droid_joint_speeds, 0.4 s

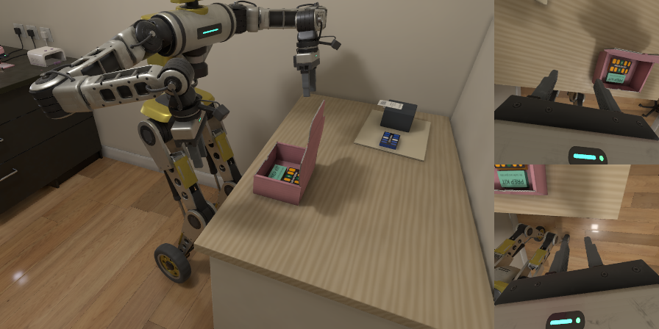R joints 28 77 -19 115 90 -95 3, 370 -353 173, 7 17 -98, 47 -88 -12, 30. L joints 91 42 -82 116 83 -90 85, 425 121 212, 22 -7 -97, 18 -98 11, 69. Torso joints 397. Base. Camera 831 -833 600, -46 69 -56, 82 57 2

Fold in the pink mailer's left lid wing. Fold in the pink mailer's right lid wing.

[0.58, -0.68, -0.26, -0.60, -0.16, -0.26, -0.99, 0.73, -0.10, 0.12, -0.02, -0.10, -0.06, 0.47, -1.24, 0.49, -0.001, 0.000, 0.000, 0.000]
